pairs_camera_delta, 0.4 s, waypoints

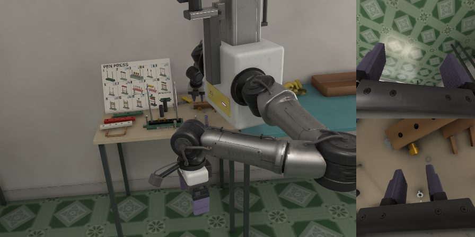R 115 -116 1938, 15 68 71, 97 3 -24, 35. L 41 202 886, 8 89 45, -30 -41 86, 94. Base. Camera 1628, -8 -89 -45

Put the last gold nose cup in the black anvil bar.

R: position x=+7 y=+11 z=+27 rotation rx=-16.9 ry=-9.9 rz=-2.8 | L: position x=+0 y=+0 z=+0 | base forward=+0 left=+0 turn_left=+0.0
